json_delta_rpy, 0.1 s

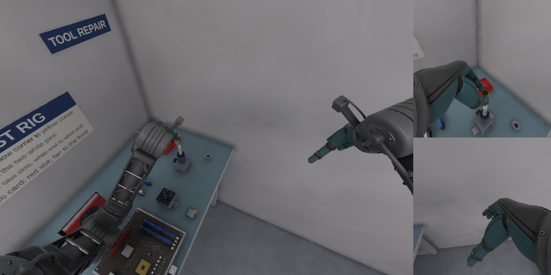R 638 -38 1162, -1 29 -96, 96 -26 -9, 96, tips 15 -12 123, 21 106 124, 4 106 125, -13 107 122. L 509 412 1035, 54 -9 -84, -16 -99 0, 5, tips 15 -32 124, 15 -61 126, 7 -44 67, -10 -41 59. Base. Camera 223 47 1527, 53 40 -75, 60 -80 0

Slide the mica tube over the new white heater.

{"left": {"position": {"x": 0.4, "y": -0.2, "z": -2.0}, "grip": 0.00}}
